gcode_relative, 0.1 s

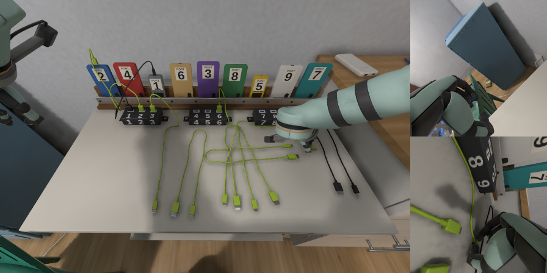R 549 -332 3, -29 -49 -82, 86 -50 0, 2, tips 14 28 91, 15 48 92, 5 38 52. L 445 325 213, 0 -1 -100, 0 -100 1, 15, tips 14 -20 90, 14 -59 92, 5 -37 62. Base. Head 0 33. Camera 240 0 432, 63 0 -77, 0 -100 0

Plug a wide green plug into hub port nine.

T1 G91 G1 X0.0 Y0.0 Z0.0 A0.0 B0.0 C0.0 S0.0
T1 M100 (thumb) -1.0 -3.0 1.0
T1 M100 (index) -1.0 3.0 1.0
